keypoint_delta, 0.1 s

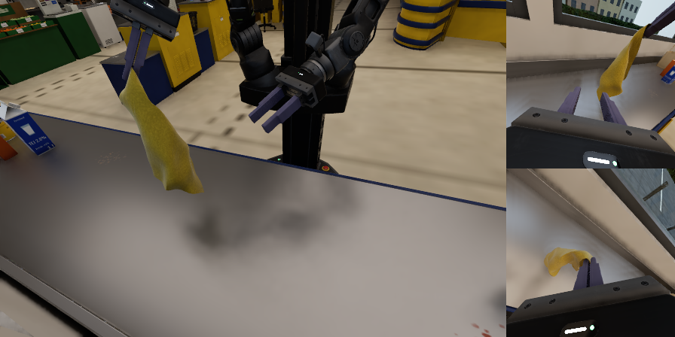R -262 150 469, -43 76 -49, -78 -58 -22, 2. L -8 272 458, -78 40 -48, -52 0 85, 45. Camera 1329, -7 67 74, 100 10 0

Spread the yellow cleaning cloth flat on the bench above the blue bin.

R511495491505504507508513514 L500500500
